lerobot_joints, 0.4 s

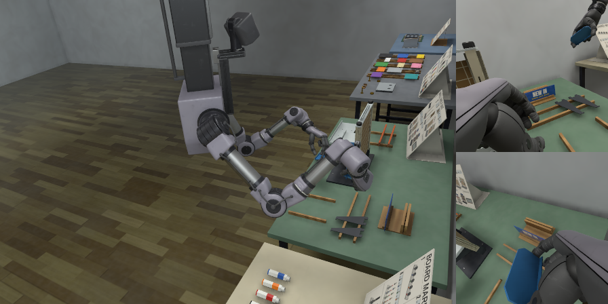R joints 34 26 100 59 -108 56, 553 -272 287, -26 74 -62, 84 -14 -52, 43, tips 14 8 124, 24 88 126, 5 45 63, -12 43 55, -28 40 50. L joints 17 3 110 50 -88 -11, 521 111 189, -8 -52 -85, -80 54 -25, 21, tips 15 -29 124, 22 -65 125, 5 -64 125, -11 -40 66, -27 -37 59. Torso joints 432. Base. Camera 125 -1410 1095, -3 87 -49, 99 -3 -10
{"right_j1.pos": 34.3, "right_j2.pos": 25.5, "right_j3.pos": 100.3, "right_j4.pos": 59.2, "right_j5.pos": -107.7, "right_j6.pos": 56.5, "right_grip.pos": 45, "right_thumb_x.pos": 14.4, "right_thumb_y.pos": 8.5, "right_thumb_z.pos": 124.2, "right_index_x.pos": 24.2, "right_index_y.pos": 87.7, "right_index_z.pos": 125.8, "right_middle_x.pos": 5.0, "right_middle_y.pos": 45.3, "right_middle_z.pos": 62.9, "right_ring_x.pos": -11.8, "right_ring_y.pos": 43.3, "right_ring_z.pos": 55.4, "right_little_x.pos": -27.8, "right_little_y.pos": 40.3, "right_little_z.pos": 50.4, "left_j1.pos": 16.5, "left_j2.pos": 2.8, "left_j3.pos": 109.5, "left_j4.pos": 50.5, "left_j5.pos": -87.8, "left_j6.pos": -11.3, "left_grip.pos": 22, "left_thumb_x.pos": 14.9, "left_thumb_y.pos": -28.8, "left_thumb_z.pos": 123.9, "left_index_x.pos": 22.1, "left_index_y.pos": -64.8, "left_index_z.pos": 124.8, "left_middle_x.pos": 5.0, "left_middle_y.pos": -64.1, "left_middle_z.pos": 125.0, "left_ring_x.pos": -11.3, "left_ring_y.pos": -40.4, "left_ring_z.pos": 66.1, "left_little_x.pos": -27.0, "left_little_y.pos": -37.4, "left_little_z.pos": 59.0, "t1.pos": 432.0, "forward.pos": 0.0, "left.pos": 0.0, "turn_left.pos": 0.0}

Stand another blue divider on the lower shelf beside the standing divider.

{"right_j1.pos": 32.9, "right_j2.pos": 13.4, "right_j3.pos": 94.1, "right_j4.pos": 57.5, "right_j5.pos": -105.8, "right_j6.pos": 44.8, "right_grip.pos": 29, "right_thumb_x.pos": 16.5, "right_thumb_y.pos": 24.5, "right_thumb_z.pos": 123.1, "right_index_x.pos": 23.2, "right_index_y.pos": 70.5, "right_index_z.pos": 125.7, "right_middle_x.pos": 5.0, "right_middle_y.pos": 45.4, "right_middle_z.pos": 63.0, "right_ring_x.pos": -11.7, "right_ring_y.pos": 43.4, "right_ring_z.pos": 55.5, "right_little_x.pos": -27.6, "right_little_y.pos": 40.4, "right_little_z.pos": 50.3, "left_j1.pos": 29.5, "left_j2.pos": -1.1, "left_j3.pos": 91.5, "left_j4.pos": 60.7, "left_j5.pos": -90.5, "left_j6.pos": -14.6, "left_grip.pos": 21, "left_thumb_x.pos": 14.9, "left_thumb_y.pos": -28.9, "left_thumb_z.pos": 123.9, "left_index_x.pos": 22.0, "left_index_y.pos": -65.1, "left_index_z.pos": 124.8, "left_middle_x.pos": 5.0, "left_middle_y.pos": -64.5, "left_middle_z.pos": 125.0, "left_ring_x.pos": -11.4, "left_ring_y.pos": -40.5, "left_ring_z.pos": 66.0, "left_little_x.pos": -27.4, "left_little_y.pos": -37.7, "left_little_z.pos": 58.6, "t1.pos": 432.0, "forward.pos": 0.0, "left.pos": 0.0, "turn_left.pos": 0.0}
